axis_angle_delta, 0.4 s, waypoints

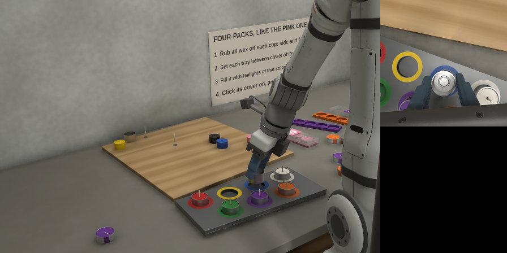R 417 -59 58, 35 12 -93, 33 -94 0, 39. Base. Camera -315 558 529, 81 -48 -35, -53 -84 -6

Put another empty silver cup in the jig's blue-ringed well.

position: -0.1 -0.1 -1.5; gripper: 3.8
base: 0.0 0.0 0.0
